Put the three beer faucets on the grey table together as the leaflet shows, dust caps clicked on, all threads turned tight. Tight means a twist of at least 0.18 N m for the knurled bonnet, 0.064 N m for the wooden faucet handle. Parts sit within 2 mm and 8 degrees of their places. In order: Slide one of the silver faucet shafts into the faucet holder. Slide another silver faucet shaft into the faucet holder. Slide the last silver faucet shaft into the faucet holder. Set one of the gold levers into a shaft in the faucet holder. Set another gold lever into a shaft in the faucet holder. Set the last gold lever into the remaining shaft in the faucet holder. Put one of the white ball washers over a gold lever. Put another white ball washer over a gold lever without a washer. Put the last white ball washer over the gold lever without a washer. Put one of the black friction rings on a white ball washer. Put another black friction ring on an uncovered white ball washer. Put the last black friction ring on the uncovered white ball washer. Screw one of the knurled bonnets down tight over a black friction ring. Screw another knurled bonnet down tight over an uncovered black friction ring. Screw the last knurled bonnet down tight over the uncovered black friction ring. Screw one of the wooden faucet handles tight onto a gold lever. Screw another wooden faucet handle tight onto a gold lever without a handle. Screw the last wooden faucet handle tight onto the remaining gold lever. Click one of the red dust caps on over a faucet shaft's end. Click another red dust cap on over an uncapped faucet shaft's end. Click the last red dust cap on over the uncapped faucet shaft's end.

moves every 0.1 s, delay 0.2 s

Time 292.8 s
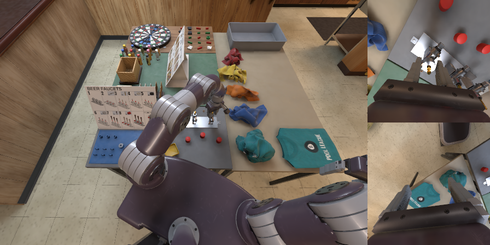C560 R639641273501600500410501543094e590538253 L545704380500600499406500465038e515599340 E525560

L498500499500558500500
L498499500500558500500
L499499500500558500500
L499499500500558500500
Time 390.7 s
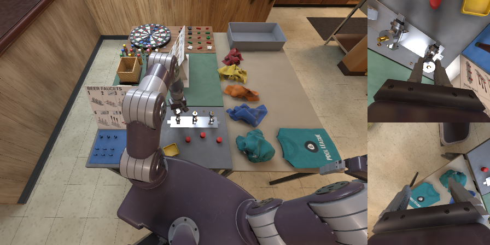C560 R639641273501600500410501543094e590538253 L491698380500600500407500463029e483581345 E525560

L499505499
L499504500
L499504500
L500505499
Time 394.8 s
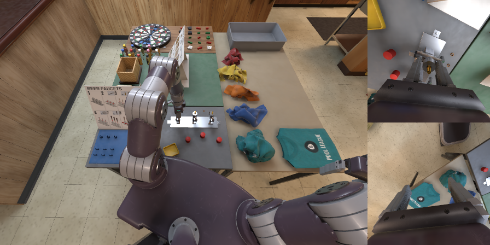C560 R639641273501600500410501543094e590538253 L491703380500600500472500596038e484585347 E525560

L499500500500444500500
L499499499500444500500
L500499499500444499500
L500499499500444499500
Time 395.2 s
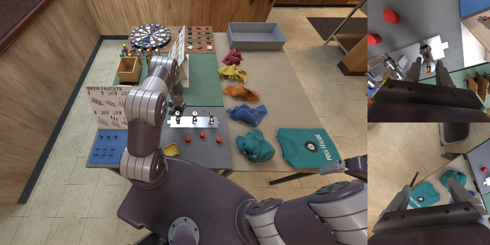C560 R639641273501600500410501543094e590538253 L491704381500600500409500542038e484585347 E525560

L499499499500445499500
L499499499500444499500
L499500499500444500500
L499500499500445500500
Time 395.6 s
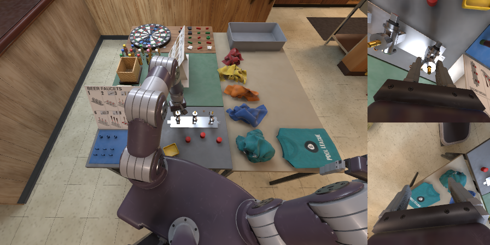C560 R639641273501600500410501543094e590538253 L491703380500600500409500459038e484585347 E525560

L500499499501445499500
L499499499501444499500
L499499499500443499500
L499499500500444499500
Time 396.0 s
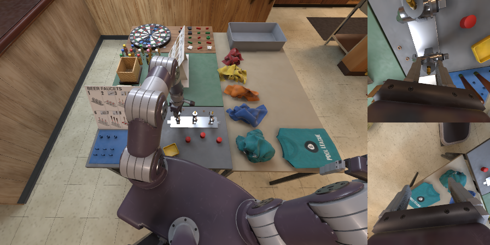C560 R639641273501600500410501543094e590538253 L491704380500600500470500405038e484585347 E525560

L500499500500444500500
L500499499500447500500
L499499499500455500500
L499500499500466500486
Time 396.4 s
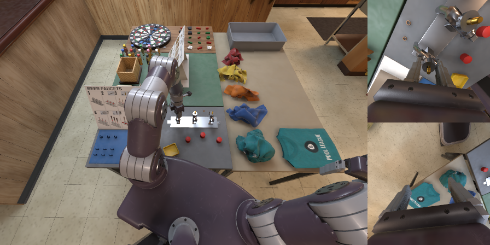C560 R639641273501600500410501543094e590538253 L491703381500600500553500415038e484585347 E525560

L499500499500482500500
L500499499500494500500
hold
hold
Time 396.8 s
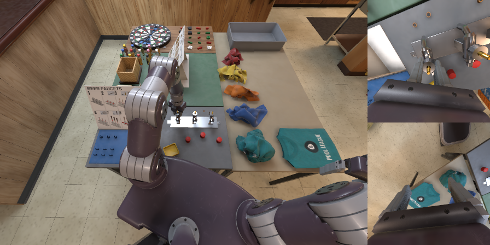C560 R639641273501600500410501543094e590538253 L491703381500600500588500452029e484585347 E525560

hold
hold
L500499499500524500500
L500499499500548500500
L500499499500555500500
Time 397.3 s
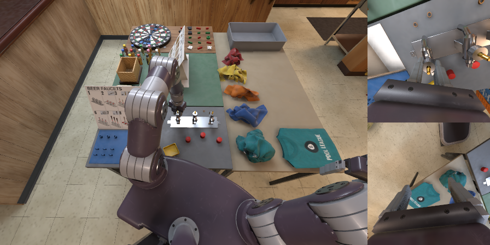C560 R639641273501600500410501543094e590538253 L491703381499600500586500449029e484585347 E525560

L499499499500556500500
L499499499500555500500
L499499499500555501500
L499499499501555501500
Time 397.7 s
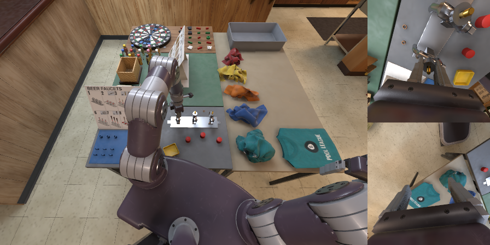C560 R639641273501600500410501543094e590538253 L491704380500600500519500402029e484585347 E525560

L499499499500555500500
L500499499500556500500
L500499499500556500500
L500499500500556501500
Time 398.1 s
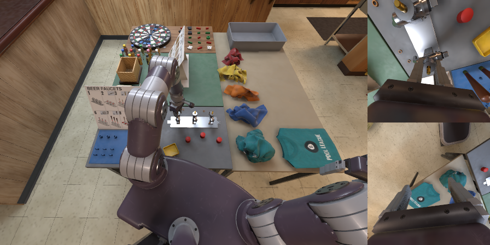C560 R639641273501600500410501543094e590538253 L491704380500600500439500421029e484585347 E525560

L500499500500557501500
L500499500500555501500
L500499500500556501500
L500499500500556501500
